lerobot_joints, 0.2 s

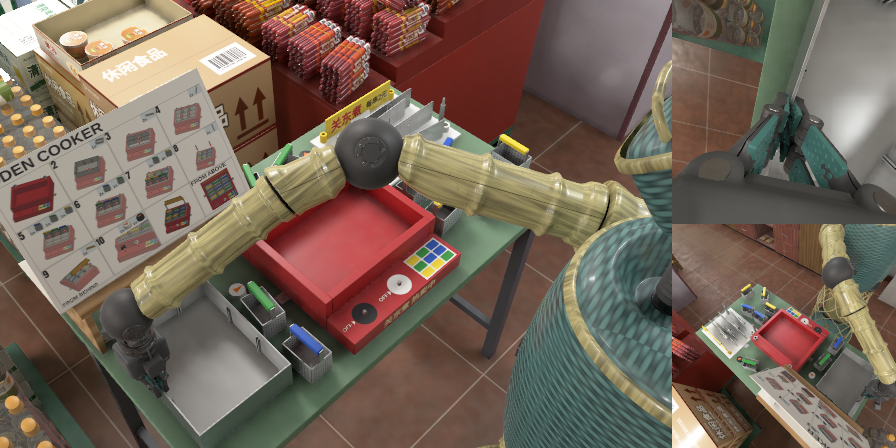R joints 105 -21 52 59 -52 -63 75, 744 378 61, 1 0 -100, -16 -99 0, 3. Torso joints 665. Base. Camera 79 664 1233, 41 -52 -75, -79 -61 0
{"j1.pos": 105.4, "j2.pos": -20.9, "j3.pos": 51.6, "j4.pos": 59.3, "j5.pos": -51.7, "j6.pos": -63.0, "j7.pos": 74.8, "grip.pos": 3, "t1.pos": 665.3, "forward.pos": 0.0, "left.pos": 0.0, "turn_left.pos": 0.0}

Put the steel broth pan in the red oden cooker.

{"j1.pos": 106.0, "j2.pos": -20.7, "j3.pos": 51.8, "j4.pos": 59.6, "j5.pos": -51.5, "j6.pos": -63.2, "j7.pos": 74.5, "grip.pos": 0, "t1.pos": 665.4, "forward.pos": 0.0, "left.pos": 0.0, "turn_left.pos": 0.0}
